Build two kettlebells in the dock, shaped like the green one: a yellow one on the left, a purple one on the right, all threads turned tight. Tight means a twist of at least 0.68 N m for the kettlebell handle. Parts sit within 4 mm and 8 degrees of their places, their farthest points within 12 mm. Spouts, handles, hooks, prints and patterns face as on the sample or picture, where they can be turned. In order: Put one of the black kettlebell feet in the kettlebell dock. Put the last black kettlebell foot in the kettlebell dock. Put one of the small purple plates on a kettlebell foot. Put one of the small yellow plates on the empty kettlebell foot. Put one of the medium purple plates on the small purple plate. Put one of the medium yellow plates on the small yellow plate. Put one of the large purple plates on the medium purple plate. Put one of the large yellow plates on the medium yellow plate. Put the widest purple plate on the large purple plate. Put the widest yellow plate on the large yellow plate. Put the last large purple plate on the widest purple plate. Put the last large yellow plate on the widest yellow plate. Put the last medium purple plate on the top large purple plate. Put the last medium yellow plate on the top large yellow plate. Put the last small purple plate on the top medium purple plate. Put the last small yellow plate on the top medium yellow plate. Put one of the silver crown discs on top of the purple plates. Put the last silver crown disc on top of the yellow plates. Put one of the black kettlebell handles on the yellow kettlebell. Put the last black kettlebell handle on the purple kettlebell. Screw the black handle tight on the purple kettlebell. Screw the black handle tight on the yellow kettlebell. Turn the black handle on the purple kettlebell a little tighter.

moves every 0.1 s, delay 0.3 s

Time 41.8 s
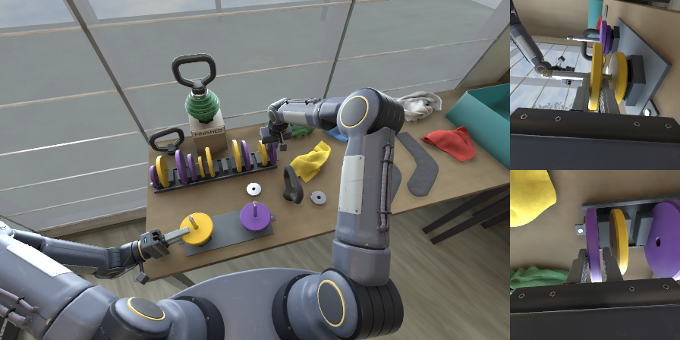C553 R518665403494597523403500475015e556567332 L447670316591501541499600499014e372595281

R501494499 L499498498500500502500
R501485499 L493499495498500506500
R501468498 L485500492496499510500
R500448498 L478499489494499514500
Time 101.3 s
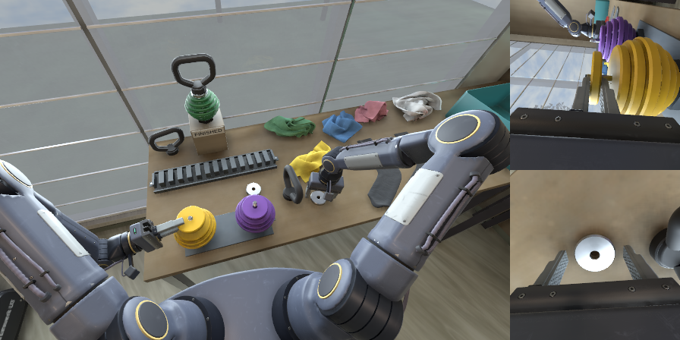C553 R563687355500600500401500517082e594568315 L447653316591501541499600500014e391574295

hold
L500498499501500498500
R500499499500500500460 Le502502505
R500499499500500500460
R501500499500500500460
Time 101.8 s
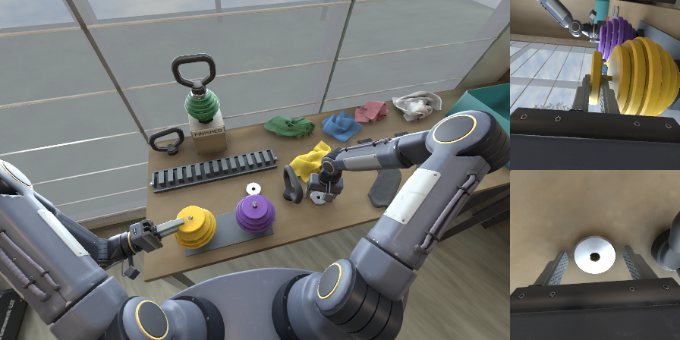C553 R563687355500600500401500517082e593568315 L447653316591500541500600500014e390575295

hold
hold
R500499500500500500460
R500499500500500500490
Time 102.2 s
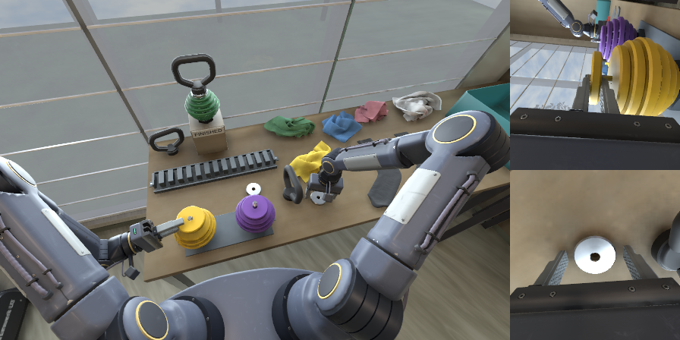C553 R563688355500600500401500517071e594569315 L447653316591500541500600500014e391575297

R500499499500500500490
R500497499500500500490
R500488499
R500476499e502488488
R500458499e501477478
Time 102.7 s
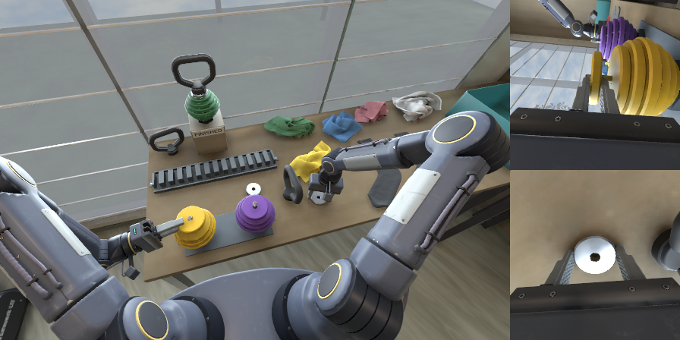C553 R563688355500600500401500517061e594569315 L447653316591500541500600500014e391575297

R499443499e498470470
R494434497500499500500e493466467
R487434494500498500500e489467467
R471443488500495500500e485472475
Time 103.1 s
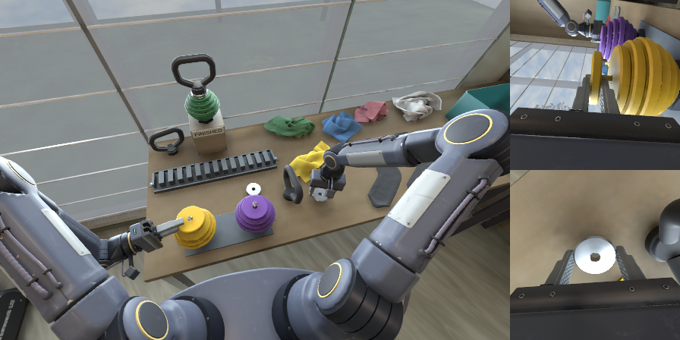C553 R563676355500600500401500517061e593560307 L447653316591500541500600500014e391575296

R455457482500493500500e483480485
R442471477500491500500
R439483475500490500500
R436487473500490500500
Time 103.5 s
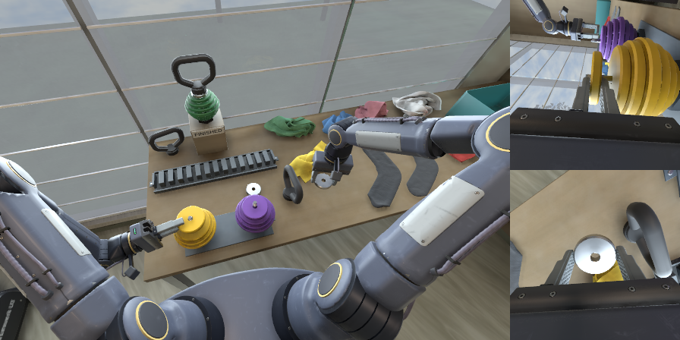C553 R555651352500600500401500512061e588548296 L447653316591500541500600500014e391575297

R437488474500490501500
R436488474500490501500e479503522
R438489474500490501500e477505525
R445494477500491501500
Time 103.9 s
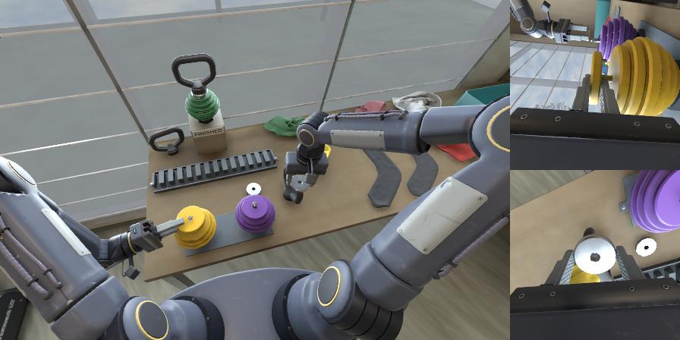C553 R529644342500600501400500499061e580545299 L447653316591500541500600500014e391575297

R456501481500493501500
R473511488500495500500
R488517495
R497513498
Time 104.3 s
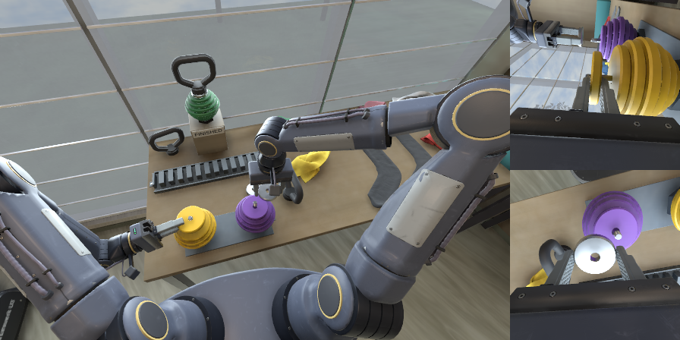C553 R505641333500600501401500485061e570547309 L447653316591500541500600500014e391575297

hold
hold
hold
hold
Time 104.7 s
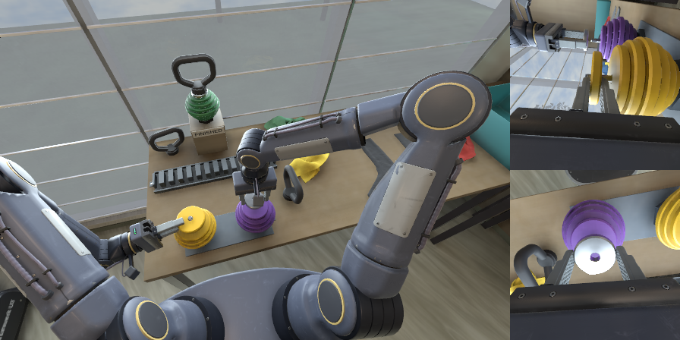C553 R500647331500600501402500482061e566549313 L447653316591500541500600500014e391575297

hold
R501499500
R502499500
hold
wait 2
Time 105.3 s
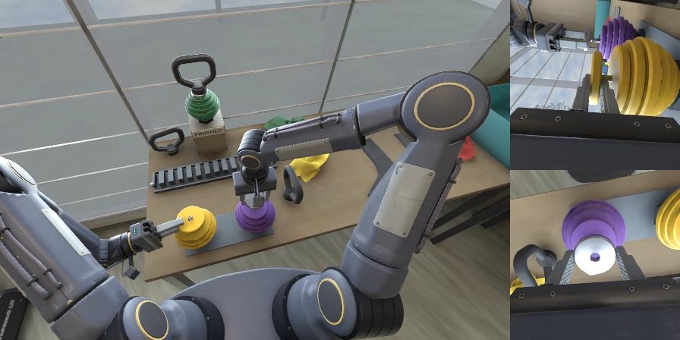C553 R500647331500600501402500482061e566549313 L447653316591500541500600500014e391575297

R501500499
R501502498499500501500
R501506498
R501510498
R501513499
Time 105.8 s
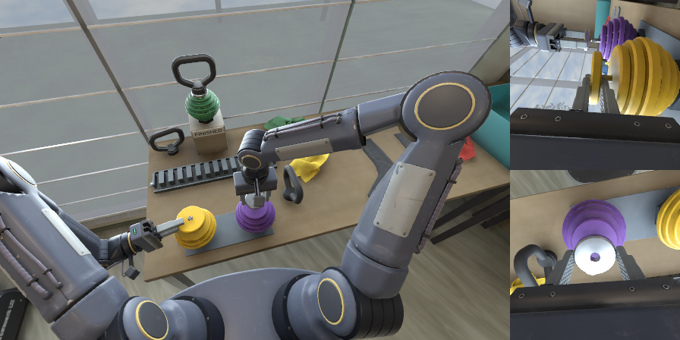C553 R500647331499600500402499482061e567550313 L447653316591500541500600500014e391575297

R500513499
R501512499
R501511499e498508509
R501507499e499507507
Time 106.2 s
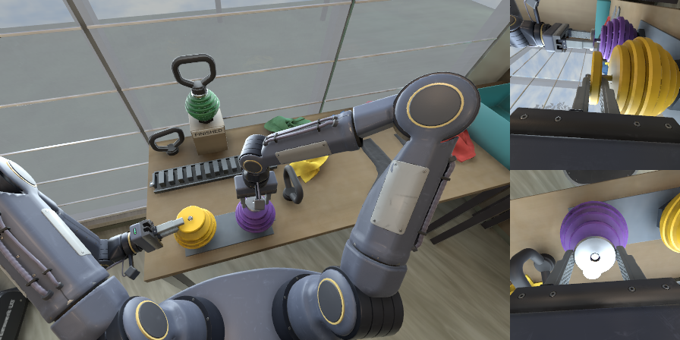C553 R500653331499600499402499483061e565552316 L447653316591500541500600500014e391575297

hold
hold
R501500499500500500515 L501499499500500500510
L501499499500500500508
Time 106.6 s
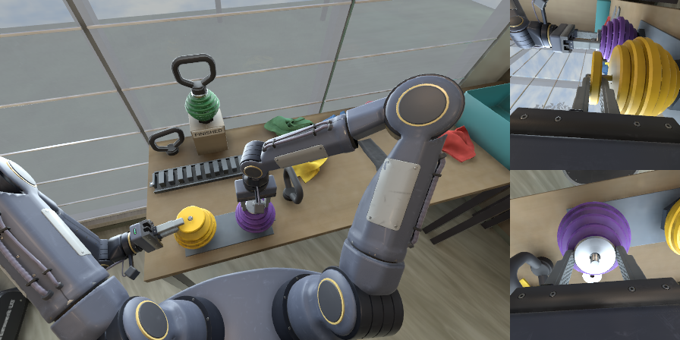C553 R500656331499600500402499482061e565554318 L447653316591500541500600500014e391575297

L501498499500500500500
L501498499
hold
hold
R500494499 L498499498499500502500
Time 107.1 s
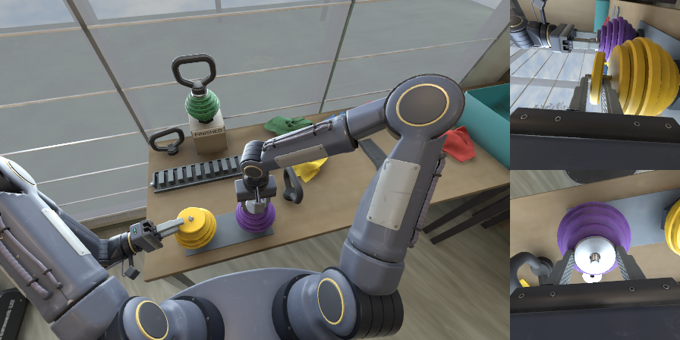C553 R501656331499600499402499482071e565554319 L447653316591501541499600500025e392575297

R501484499 L494500496498500506500
R503472500 L488499493496500510500
R508462502 L482497490493500514500
R520462507 L480493492492500516500
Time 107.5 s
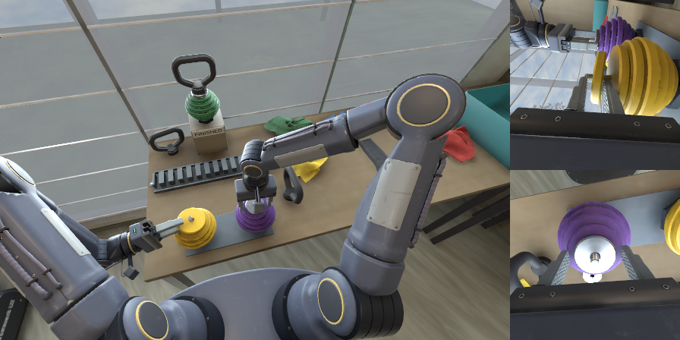C553 R500653331499600499402499482076e566552317 L446653316591505541496600498023e392573296

R537468514 L483488498492500517500
R551475520e530491465 L495487513491499517500
R558476524e528491463 L510487530490498518500
R561476524e521491463 L522489544489497519500
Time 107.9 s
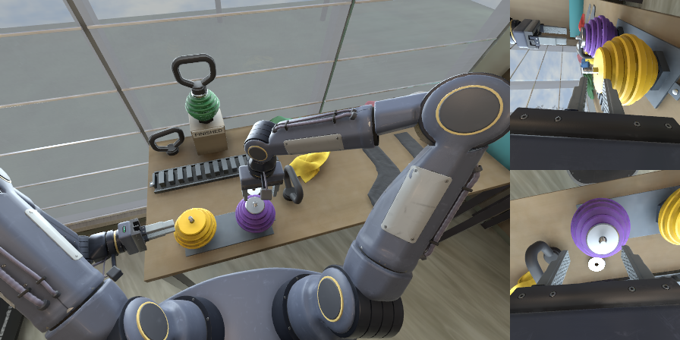C553 R508639334499600500402499482076e574546306 L439651314588528540475596488022e399557288

R562476524e515491466 L530491550488497521500
R559477523 L534496550488496522500
R556477522 L537500549487496523500
R547481518 L540505546487496523500
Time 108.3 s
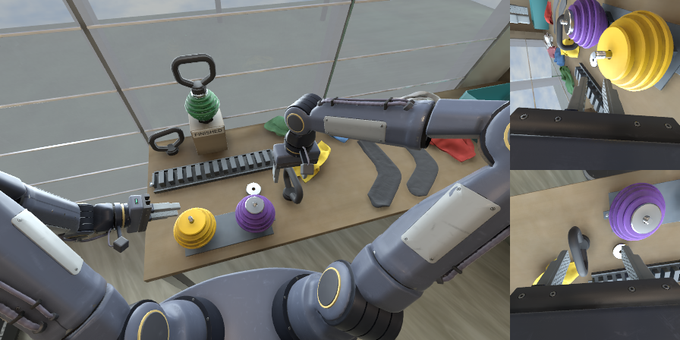C553 R532629344499600499402499483076e582542290 L446647330575556535451583473022e416542280

R536486513 L544509543487495523500
R521492508 L547515537487495523500e582508528
R509495503 L550520533487496523500e595519528
R502498500 L550524527488496522500e596531523
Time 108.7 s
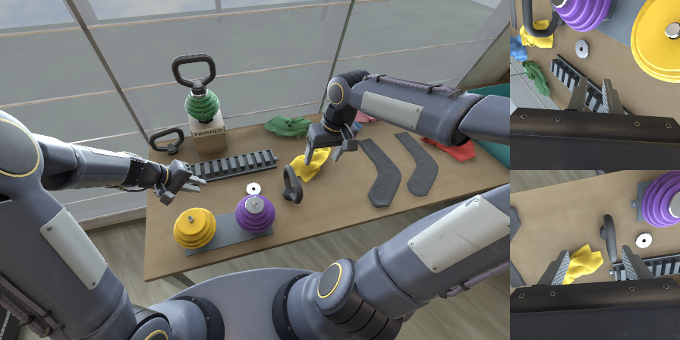C553 R552622352499600499402499482076e584541284 L462648349551582526430557457022e437539285

L551527522488496521500e592542518
L549529516489496519500
L547530513490497517500
L536528509492497514500
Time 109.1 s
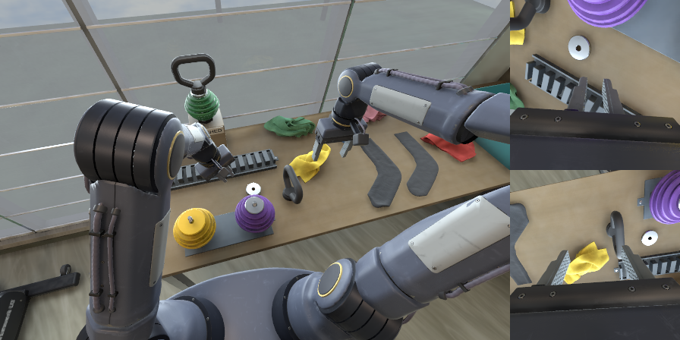C553 R554621353499600499402499482076e584541283 L482657361521597512420524445022e474550294

L522524504495498508500
L509516501498499503500
hold
hold
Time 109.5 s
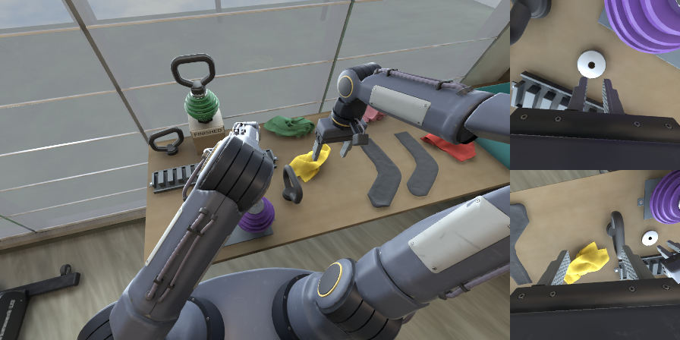C553 R554621352499600499402499482076e583541283 L498669365501600500419501441022e494568298

L499499499
hold
hold
hold
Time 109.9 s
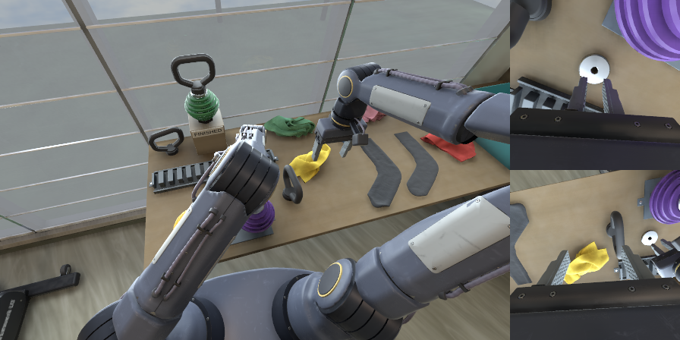C553 R554620352499600499402499482076e584541283 L499671365500600500419500441022e495570299

R498499498
R497499498
hold
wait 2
L499502499500500500540
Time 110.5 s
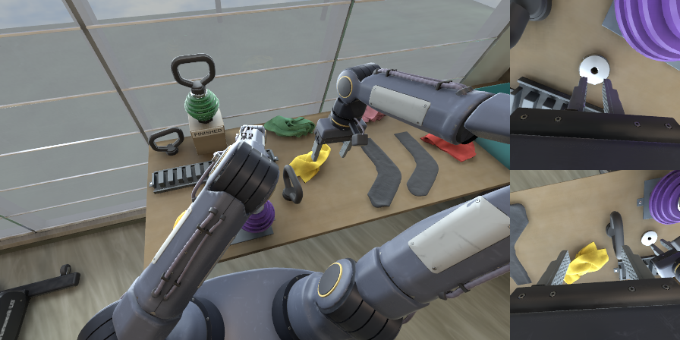C553 R553620352499600499402499482076e584541283 L499671365500600500419500441022e495570299

L499505500501500500540
L499510500501500500540
L500513499500500500540
L500517499500500500540
L500517499500500500529
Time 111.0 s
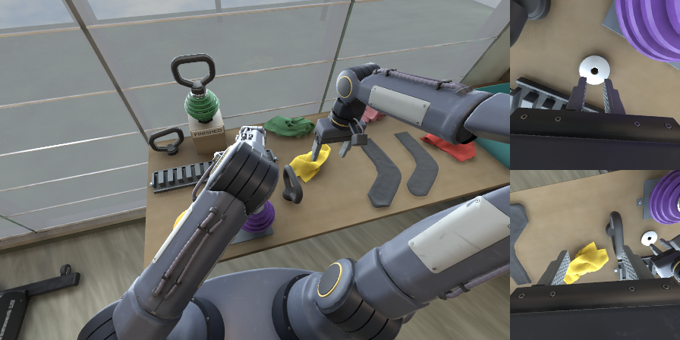C553 R553620352499600499402499482076e584541283 L499673365500600500419500441039e495571300

L499517499
L499516499
L499515499
L499513499e504511503
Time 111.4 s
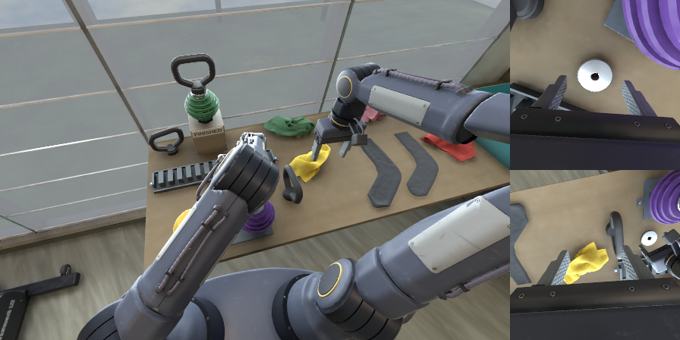C553 R553620352499600499402499482076e584541283 L499681365500600500419500441082e496575302

L499510499
L500507499
hold
hold
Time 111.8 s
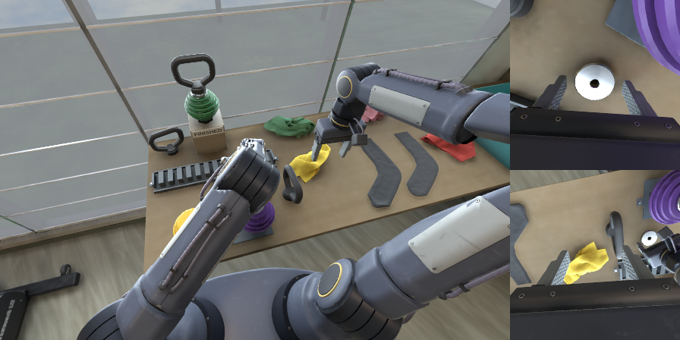C553 R553620352499600499402499482076e584541283 L499686365500600500419500441082e497579304

hold
L499499499500500500460
L499499499500500500460
L499499499500500500460
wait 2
L500499499501500500460
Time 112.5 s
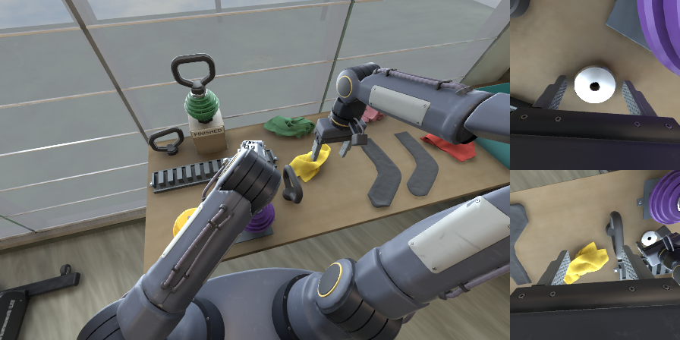C553 R553620352499600499402499482076e584541283 L499687365500600500419500441082e497580304

L499499499501500500490
L500499499500500500490
L499498499500500500490
L499490500
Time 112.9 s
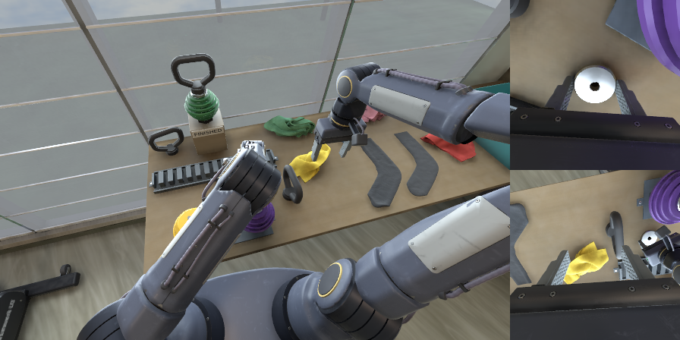C553 R553620352499600499402499482076e584541283 L499687365500600500419500441062e497580304

L499479499
L499462498
L496448495500501500500
L487442487500503500500
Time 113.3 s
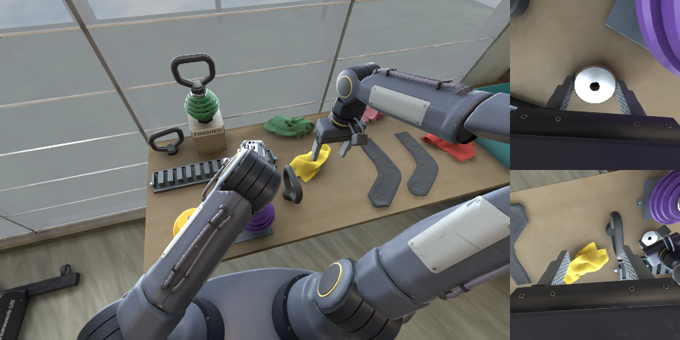C553 R553620352499600499402499482076e584541283 L499685365500600500419500441062e497577303

L477447477500505500500e487458474
L467457467500507500500e484457471
L461469460499508500500e480461472
L456475456499509500500
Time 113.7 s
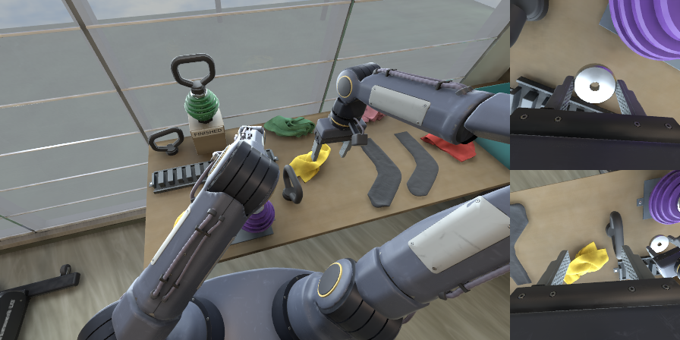C553 R553620352499600499402499482076e583540283 L495665362500600500418500443062e493562294

L455477455500509501500
L456477455500509501500
L456477456499509500500
L455477455499509500500
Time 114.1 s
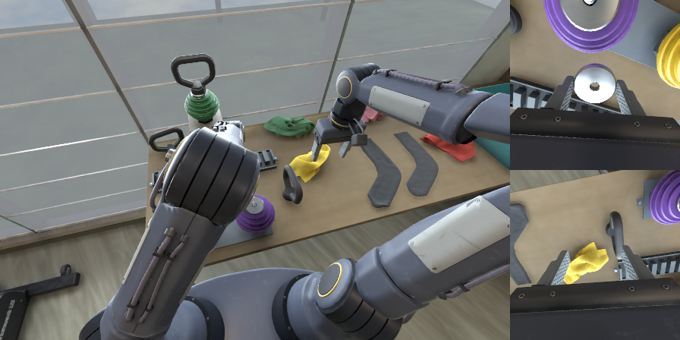C553 R553621352499600499402499482076e584541283 L479653346500600500412500453062e483545281

L456480457500509501500
L464487463500508501500e472484470
L471496471500506501500e479491481
L483508483500504501500e490498497
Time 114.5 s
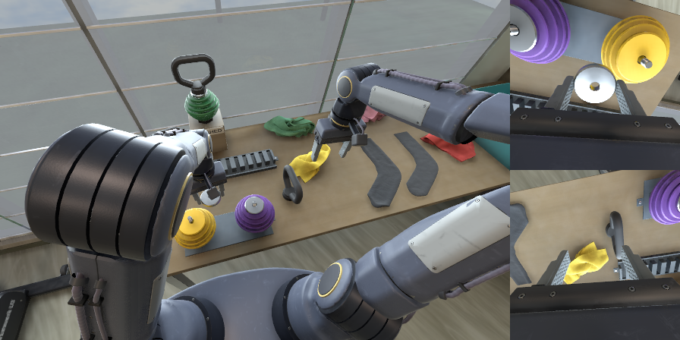C553 R554621352499600499402499482076e584541283 L462644329500600500407500464062e467534267

L491515492e498502508
L497511497e502504509
Le501502504
L500499499
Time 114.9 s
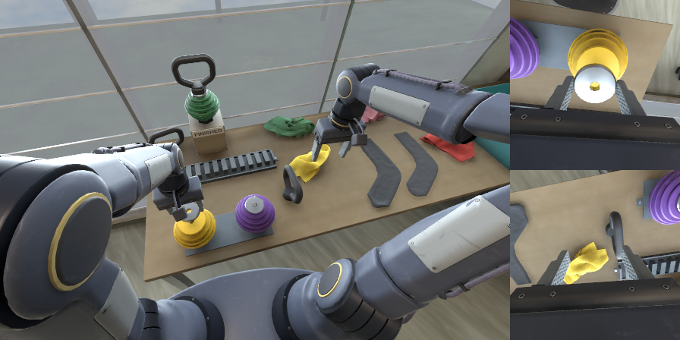C553 R554621353499600499402499482076e584541284 L452644319500600500404500472062e462532264

hold
hold
L499500500500500499500
L499502500
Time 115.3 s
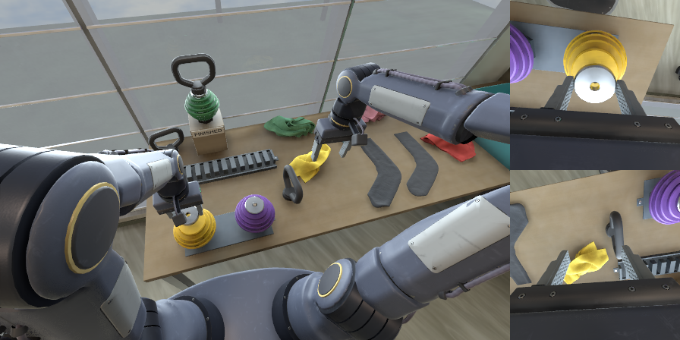C553 R554620353499600499402499482076e584541284 L452646319499600500404499472062e462532264

L499506500
L499511499
L499513498
L499513499
